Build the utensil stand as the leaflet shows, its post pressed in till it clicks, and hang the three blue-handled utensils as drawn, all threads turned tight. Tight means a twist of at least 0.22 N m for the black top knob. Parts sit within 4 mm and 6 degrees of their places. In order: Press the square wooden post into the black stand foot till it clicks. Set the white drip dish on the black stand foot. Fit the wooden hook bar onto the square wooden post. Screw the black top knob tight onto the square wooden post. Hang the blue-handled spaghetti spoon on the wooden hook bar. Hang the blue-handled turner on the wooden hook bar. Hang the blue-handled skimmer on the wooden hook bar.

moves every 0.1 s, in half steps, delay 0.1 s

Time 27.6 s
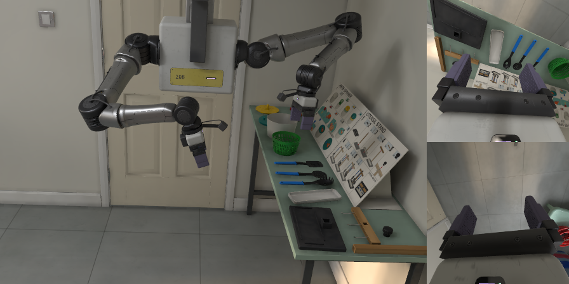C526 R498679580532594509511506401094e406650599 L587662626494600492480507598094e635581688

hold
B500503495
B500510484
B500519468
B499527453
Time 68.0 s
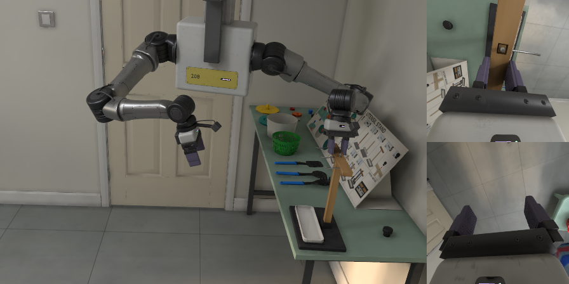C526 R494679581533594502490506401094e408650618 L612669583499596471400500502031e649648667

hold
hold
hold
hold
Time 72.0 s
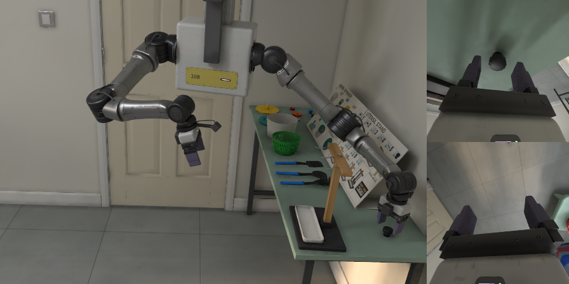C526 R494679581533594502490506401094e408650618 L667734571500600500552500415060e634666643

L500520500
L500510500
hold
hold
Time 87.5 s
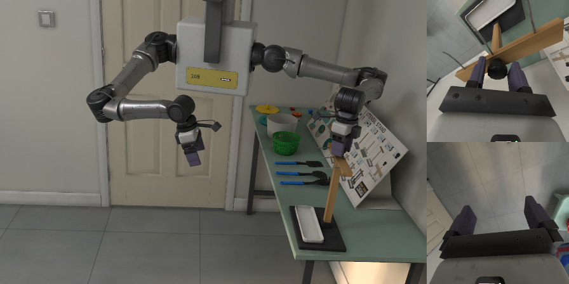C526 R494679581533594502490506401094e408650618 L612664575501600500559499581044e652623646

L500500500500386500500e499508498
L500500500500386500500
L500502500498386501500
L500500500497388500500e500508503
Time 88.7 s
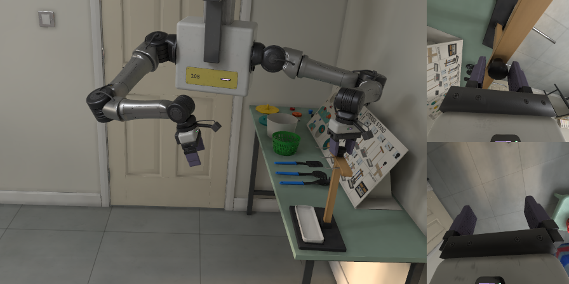C526 R494679581533594502490506401094e408650618 L612664575501600500406501465044e651626646

L500500500497388500500
L500500500499388498500e498516501
L500500500500386500500
L500500500500386500482
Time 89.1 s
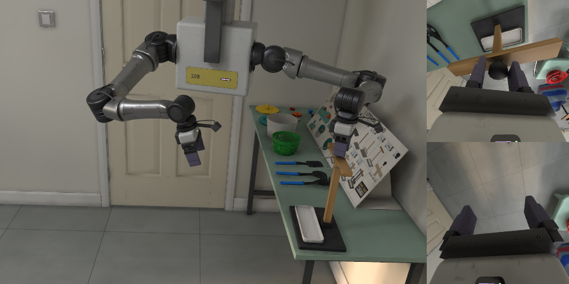C526 R494679581533594502490506401094e408650618 L612664575501600500465500406044e651628646

L500500500500386500500
L500500500497394500500
L500500500499434498500
L500500500500476500500
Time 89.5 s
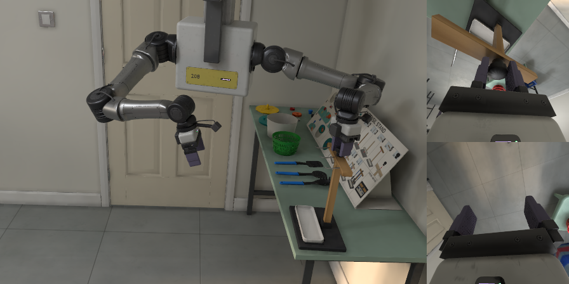C526 R494679581533594502490506401094e408650618 L612664575501600500546499411033e651630646

hold
L500500500500500500492
L500500500
hold
hold
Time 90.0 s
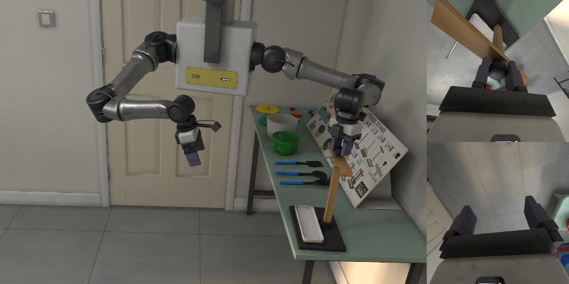C526 R494679581533594502490506401094e408650618 L612664575501600500555500417032e650630646

L500500500500548500500
L500500500500596500500
L500500500501614502500
L500500500503612500500e501500502
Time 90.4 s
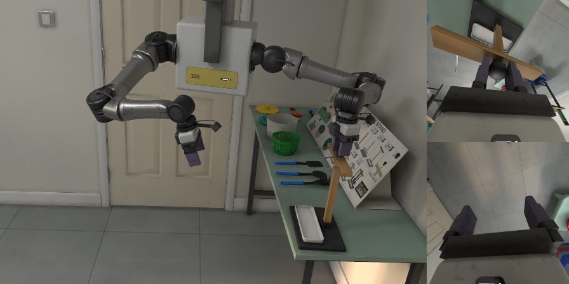C526 R494679581533594502490506401094e408650618 L612664575501600500502500400032e651628646

L500500500502614499500
L501500502502614499500
L501500502503614500500
L501500502503614498500
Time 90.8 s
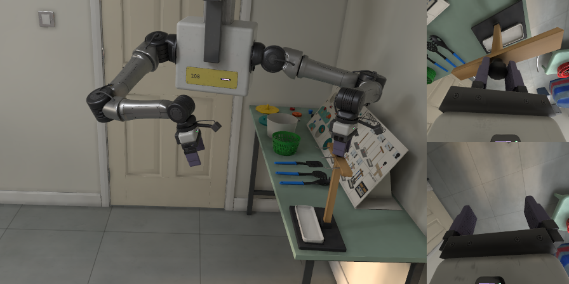C526 R494679581533594502490506401094e408649618 L612664575501600499434500425032e651627646

L501500502503614498500
L501500502502614499500
L501500502502614499500
L501500502502612499500e499506498
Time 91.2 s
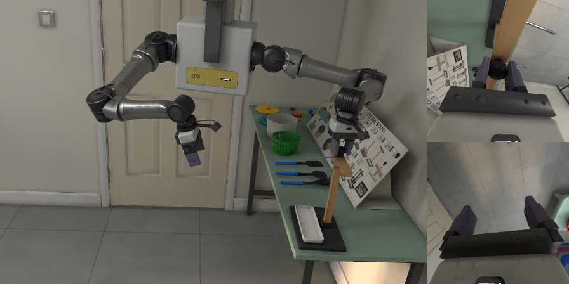C526 R494679581533594502490506401094e408649618 L612664575500600500400500501032e651625646

L501500502500614497500
L501500502500614497500
L501500502502614499500
L501502502502614499500
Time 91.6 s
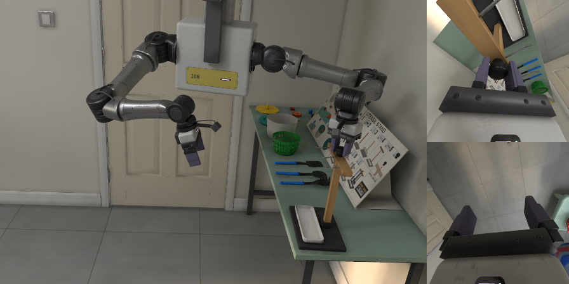C526 R494679581533594502490506401094e408650618 L612664575500600500435500576032e651625646

L500502500502612499500
L500502500502614499500
L501502502502614499500
L501502502502614499500
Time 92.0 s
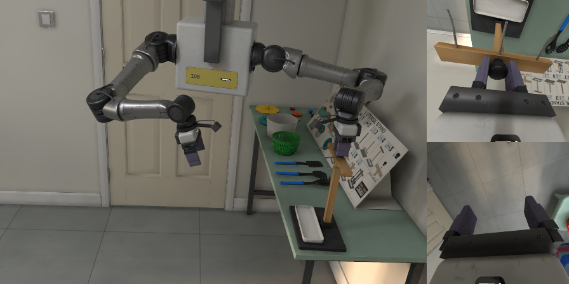C526 R494679581533594502490506401094e408650618 L612664575501600500524500597032e652623646

L501502502503614500500
L501502502503614500500
L501502502502614499500
L501502502502614499500
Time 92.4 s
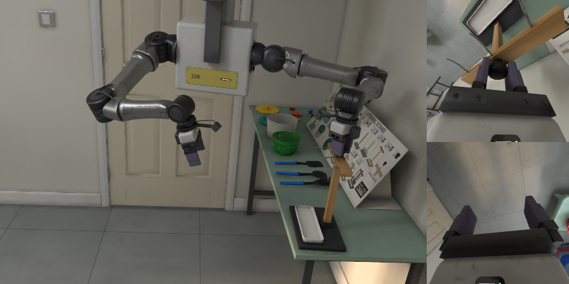C526 R494679581533594502490506401094e408650618 L612664575500600499584500555032e652622646

L501502502502614499500
L500502500503606498500
L500502500502568499500
hold
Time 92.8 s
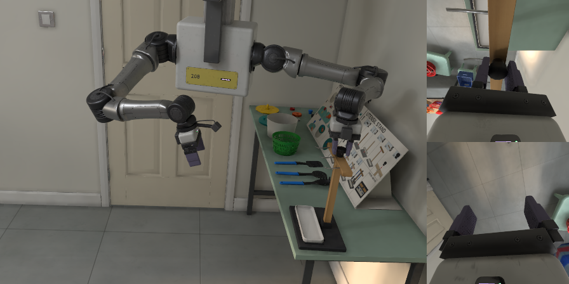C526 R494679581533594502490506401094e408650618 L612664575500600500598500479032e652622646

hold
hold
L500502500500500497512
hold
hold
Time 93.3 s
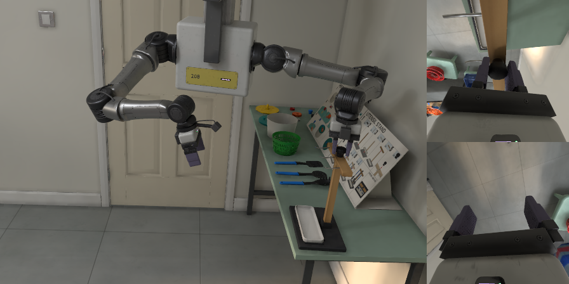C526 R494679581533594502490506401094e408650618 L612664575501600500597499475032e652622646

hold
hold
L500498500
L500498500500474500500
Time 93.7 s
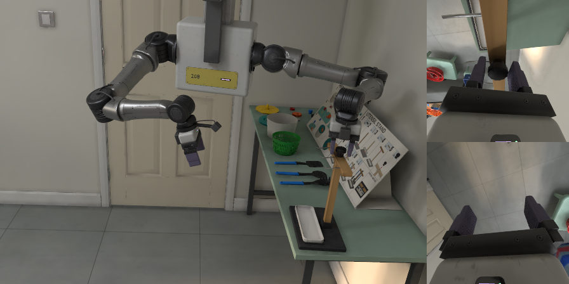C526 R494679581533594502490506401094e408650618 L612664575501600500597499475044e652623646

L500500500498428501500
L500500500498398501500
L501500502500388500500e499506498
L500500500500386500500
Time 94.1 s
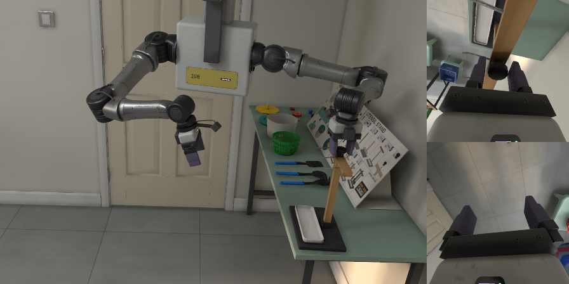C526 R494679581533594502490506401094e408650618 L612664575501600500595499530044e652623646

L500500500499386498500
L500498500497386500500
L500500500497386500500
L500500500500386500500
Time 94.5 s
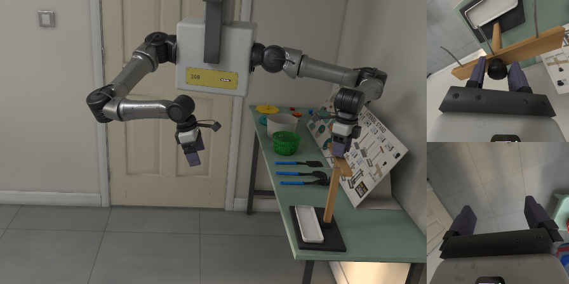C526 R494679581533594502490506401094e408650618 L612664575501600500549499587044e652623646

L500500500500388500500e498514501
L500500500498388501500
L500502500497386500500
L500500500499386498500
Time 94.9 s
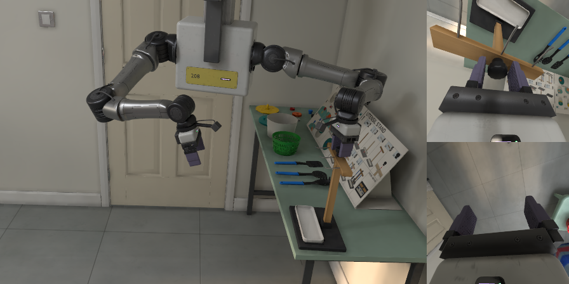C526 R494679581533594502491506401094e408649618 L612664575501600500467500595044e651624646

L500500500500386500500
L500500500500386500500
L500500500500386500500
L500500500497386500500
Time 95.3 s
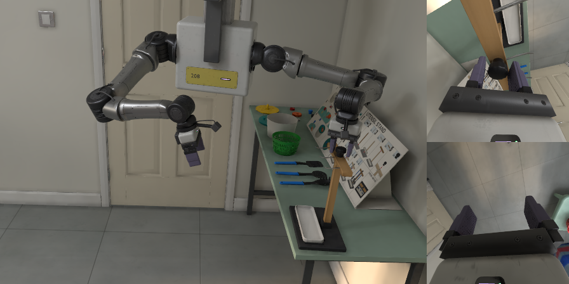C526 R494679581533594502490506401094e408649618 L612664575501600500407501537044e651625646

L500500500497386500500
L500500500500386500500
L500500500500386500500
L499500498499388498500e498514497
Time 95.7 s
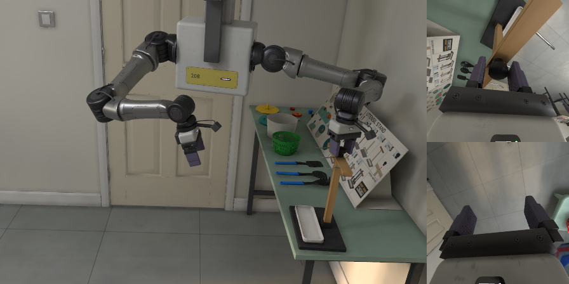C526 R494679581533594502490506401094e408649618 L612664575501600500411501454044e651626646

L500500500499386498500
L500500500498386501500e497514500
L500500500498386501500
L500500500500386500482
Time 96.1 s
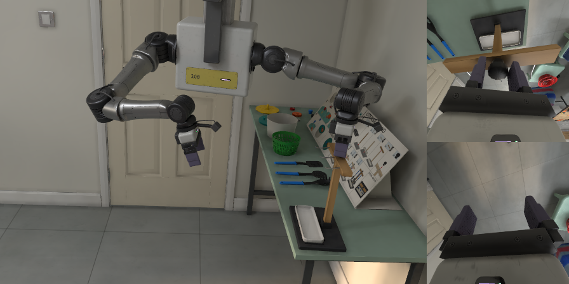C526 R494679581533594502490506401094e408650618 L612664575501600500476500403044e651628646

L500500500500388500500
L500500500499412498500
L500500500500456500500
L500500500
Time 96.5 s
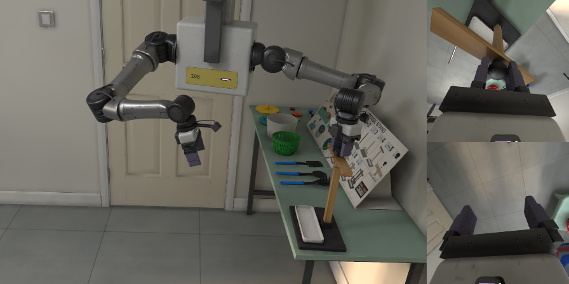C526 R494679581533594502490506401094e408650618 L612664575501600500551499414033e650630646

L500500500500500500500
L500500500500500500492
hold
hold
L500500500500548500500
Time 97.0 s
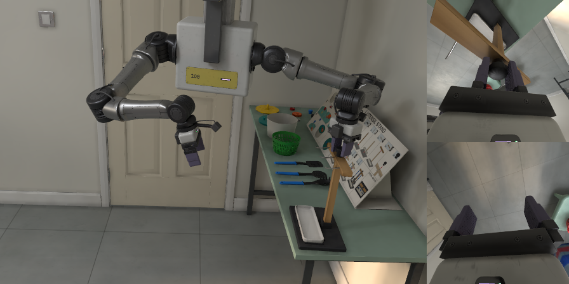C526 R494679581533594502490506401094e408650618 L612664575501600500555500417032e650630646

L500500500500596500500
L500500500502612499500
L500500500502614499500e501500502
L501500502503614500500
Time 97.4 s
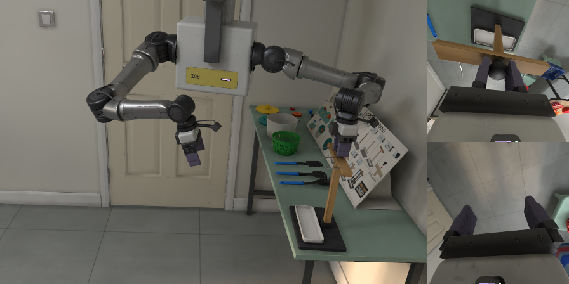C526 R494679581533594502490506401094e408650618 L612664575501600500492500400032e651628646

L501500502503614500500
L501502502503614500500
L500502503502614499500
L500502503503614498500
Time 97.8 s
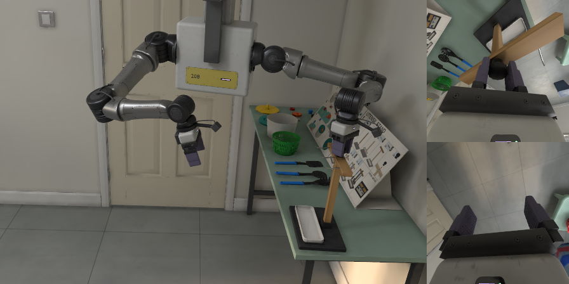C526 R494679581533594502490506401094e408650618 L612664575500600499420500441032e651626646

L501502502503614498500
L501502502503614498500
L501502502502612499500
L501502502500614497500
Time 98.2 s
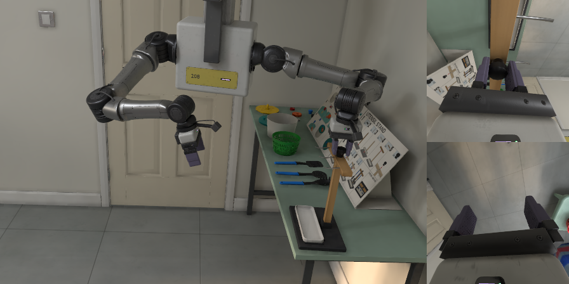C526 R494679581533594502490506401094e408650618 L612664575500600500402500521032e651625646

L501502502500614497500
L501502502502614499500
L501502502500614500500
L501502502500614500500
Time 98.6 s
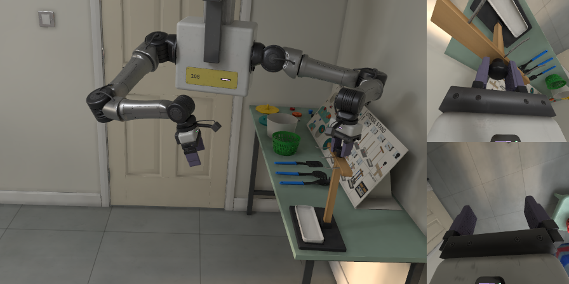C526 R494679581533594502490506401094e408650618 L612664575501600500452500588032e651624646

L500502500502614499500
L500502500502614499500e499508498
L501502502502614499500
L501502502502614499500
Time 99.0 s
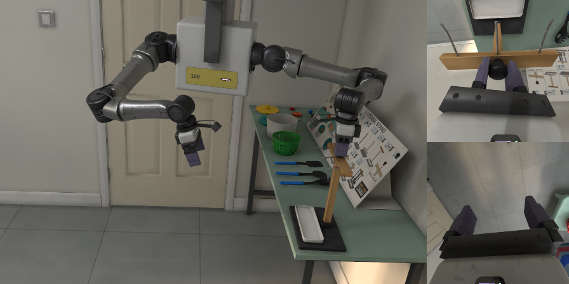C526 R494679581533594502490506401094e408650618 L612664575501600500534500594032e652624646

L501502502503614500500
L501502502503614500500
L501502502502614499500
L501502502502614499500
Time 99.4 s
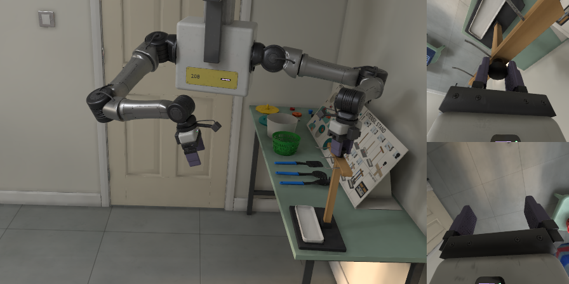C526 R494679581533594502490506401094e408650618 L612664575500600500593500536032e652622646

L500502500502606499500
L500502500502566499500
hold
hold
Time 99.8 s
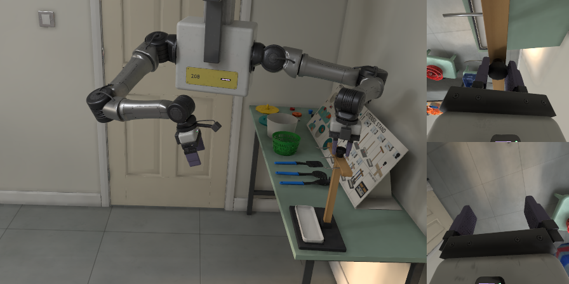C526 R494679581533594502490506401094e408650618 L612664575500600500597500476032e652622646

hold
L500502500500500497512
hold
hold
hold
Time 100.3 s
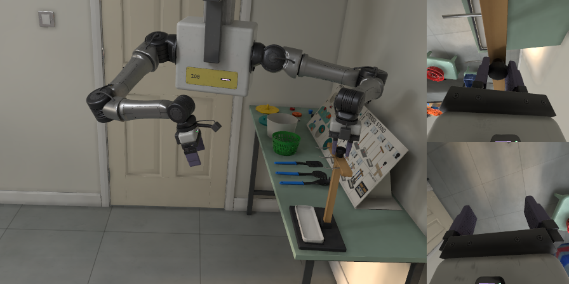C526 R494679581533594502490506401094e408650618 L612664575501600500597499475032e652623646

hold
hold
L500498500498474501500
L500500500498430501500
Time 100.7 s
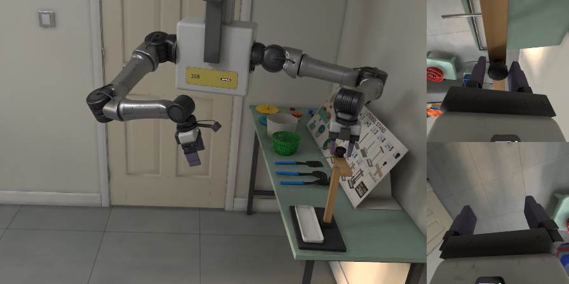C526 R494679581533594502490506401094e408650618 L612665575501600500597499475044e652623646

L501500502500398500500
L500500500500388500500e499508498
L500500500499386498500
L500500500499386498500
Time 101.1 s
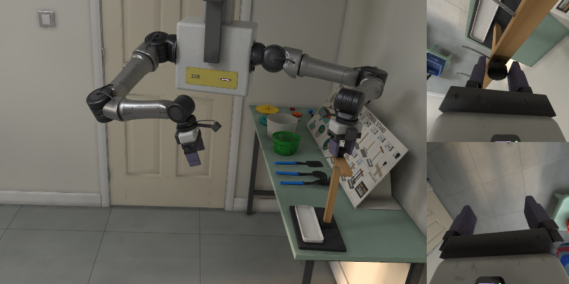C526 R494679581533594502490506401094e408650618 L612665575501600500587499550044e652623646

L500498500498386501500
L502500499498386501500
L500500500499384498500
L500500500499386498500e498510497
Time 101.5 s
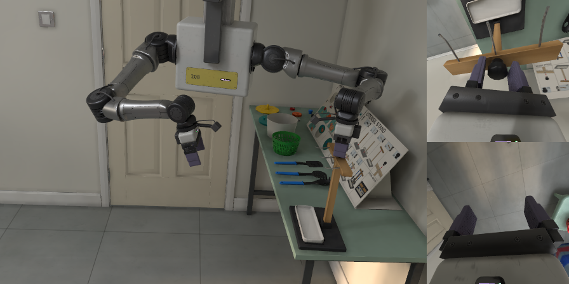C526 R494679581533594502490506401094e408650618 L612665575501600500530500596044e652623646

L500500500498386501500
L500502500498386501500
L500500500499386498500
L500500500499386498500
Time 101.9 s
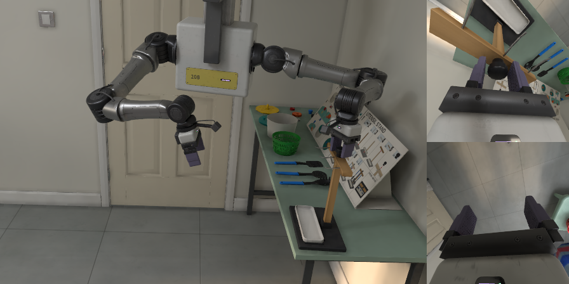C526 R494679581533594502490506401094e408650618 L612665575501600500438500579044e652624646

L500500500498386501500e498508501
L500500500498386501500
L500500500500386500500
L500500500499386498500
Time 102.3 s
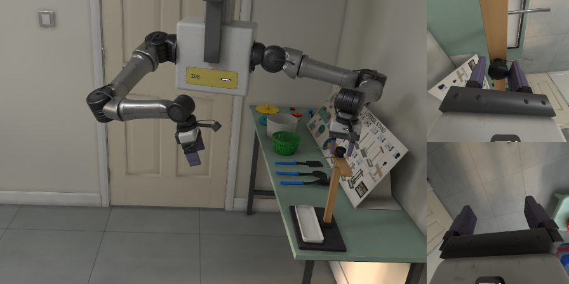C526 R494679581533594502491506401094e408649618 L612665575501600500401501516044e651626646

L500500500499386498500
L500500500500386500500
L500500500498386501482
L500500500497386500500
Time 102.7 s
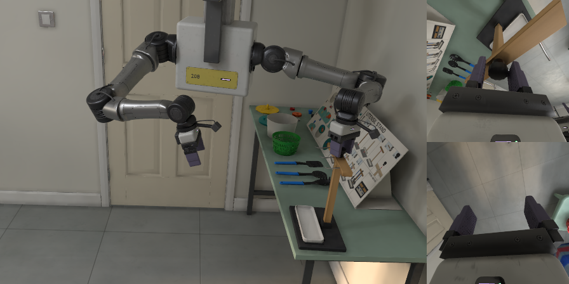C526 R494679581533594502490506401094e408650618 L612665575501600500423501436044e651627646

L500500500500412500500
L500500500500456500500
L500500500
hold
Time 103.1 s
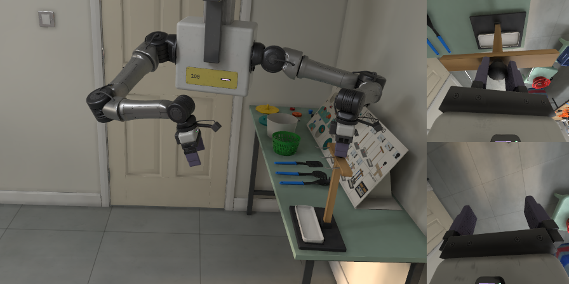C526 R494679581533594502490506401094e408650618 L612665575501600500475500403032e651627646

hold
L500500500500500500492
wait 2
L500500500500548500500e499502498
L500500500502598499500
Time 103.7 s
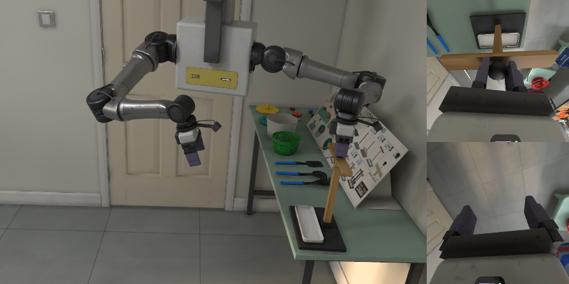C526 R494679581533594502490506401094e408650618 L612665575501600500471500404032e651627646

L500500500502616499500
L501500502503616500500
L501500502503616500500
L501500502502616499500
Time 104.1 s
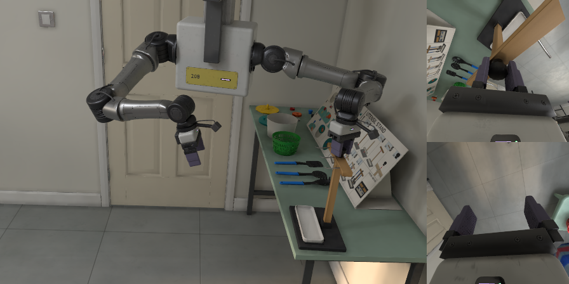C526 R494679581533594502490506401094e408650618 L612665575501600500409500459032e651626646

L501500502502616499500
L501500502502618499500
L501500502502616499500
L501500502502616499500
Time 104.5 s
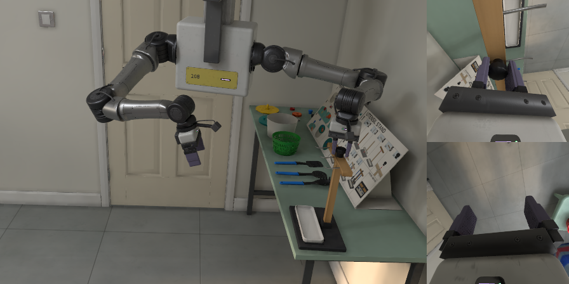C526 R494679581533594502490506401094e408650618 L612665575501600500415500553032e652624646

L501500502502616499500e499506498
L500500500502616499500
L500500500502616499500
L501500502502616499500
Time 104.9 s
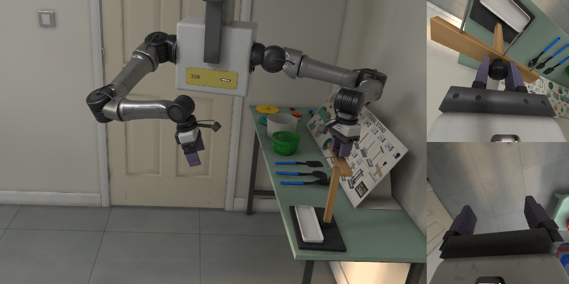C526 R494679581533594502490506401094e408650618 L612665575501600500486500599032e651625646

L501500502503616500500
L501500502503616500500
L501500502503616500500
L501500502503608500500
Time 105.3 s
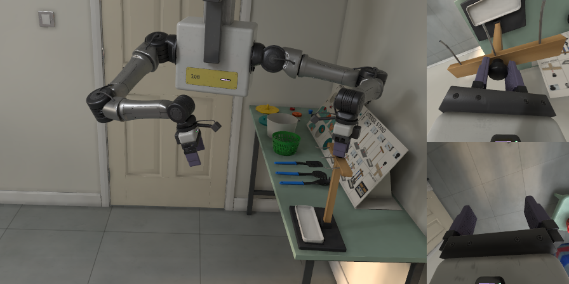C526 R494679581533594502490506401094e408650618 L612665575500600499566500575032e652622646

L501498502502568499500
L501498502502528499500
L500500500502508499500
hold
